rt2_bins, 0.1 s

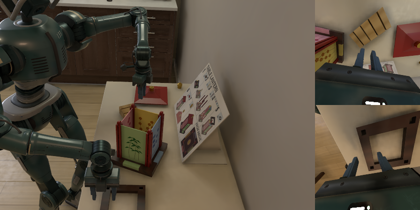R 548 -244 50, 0 0 -100, 87 50 0, 56. L 414 229 162, 0 0 -100, -13 99 0, 19. Base. Camera 981 -742 895, -37 73 -57, 88 48 5

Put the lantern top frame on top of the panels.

0 128 128 121 128 128 128 125 128 128 128 128 128 128 210 128 128 128
